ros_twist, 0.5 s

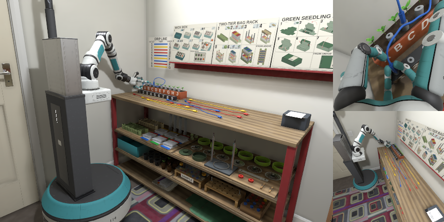R 739 237 855, 87 -28 -41, -41 5 -91, 22, tips 0 -19 133, 113 -37 129, 13 15 132, -13 14 132, -113 -37 129. Base. Camera -622 -1312 1173, 71 65 -27, 68 -74 2

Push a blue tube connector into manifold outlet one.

twist: {linear: {x: 0.000, y: 0.001, z: 0.020}, angular: {x: 0.00, y: 0.00, z: 0.00}}
gripper: {position: 0.008}
thumb: {thumb_x: 0.000, thumb_y: 0.000, thumb_z: 0.000}
index: {index_x: 0.000, index_y: 0.000, index_z: 0.000}
middle: {middle_x: -0.002, middle_y: 0.001, middle_z: 0.001}
ring: {ring_x: 0.002, ring_y: 0.001, ring_z: 0.000}
little: {little_x: 0.000, little_y: 0.000, little_z: 0.000}
cmd_vel: {linear: {x: 0.000, y: 0.000}, angular: {z: 0.000}}
